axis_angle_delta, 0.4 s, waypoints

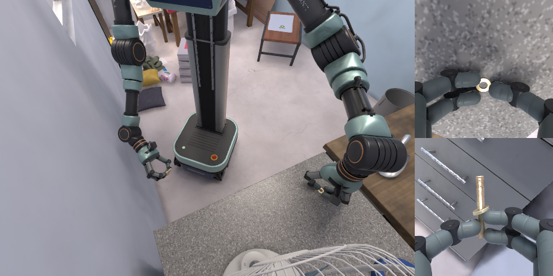R 524 59 734, 40 86 -32, 85 -21 49, 2, tips 0 -12 129, 12 7 130, -12 8 130. L 440 576 869, 0 -1 -100, -25 -97 1, 7, tips 0 14 129, 12 -11 130, -12 -10 130. Camera 728 348 1455, -50 -23 -84, -36 93 -4

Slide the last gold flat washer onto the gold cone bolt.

right position: 0.0 0.0 0.0; gripper: 0.0; thumb: 0.0 0.9 -0.5; index: 0.0 -0.7 -0.5; middle: 0.0 -0.8 -0.4
left position: 0.0 -0.1 1.6; rotation: 0.61 -0.79 -0.01 0.4; gripper: 0.0; thumb: 0.0 -0.4 -0.3; index: 0.0 0.4 -0.1; middle: 0.0 0.4 -0.1
